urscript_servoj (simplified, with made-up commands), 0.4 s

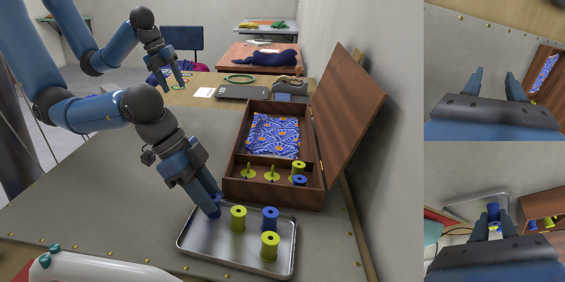R joints 44 23 87 8 -75 -13, 544 -619 43, 51 -29 -81, 50 86 0, 28. L joints -40 23 106 -7 -107 -75, 499 -105 113, 36 -14 -92, 86 -34 39, 50. Torso joints 635. Base. Camera 477 -1044 411, 14 87 -48, 99 -16 -1
right: servoj([0.7653, 0.3999, 1.5172, 0.1442, -1.3059, -0.2331])
right: rq_move(178)
left: servoj([-0.7056, 0.3959, 1.8474, -0.1291, -1.8637, -1.3039])
left: rq_move(120)
set_torso([0.635])
set_base([0.000, 0.000, 0.0000])

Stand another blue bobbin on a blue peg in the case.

right: servoj([0.7116, 0.4804, 1.5688, 0.1086, -1.4321, -0.1663])
right: rq_move(188)
left: servoj([-0.7043, 0.3972, 1.8439, -0.1279, -1.8623, -1.3044])
set_base([0.000, 0.000, 0.0005])
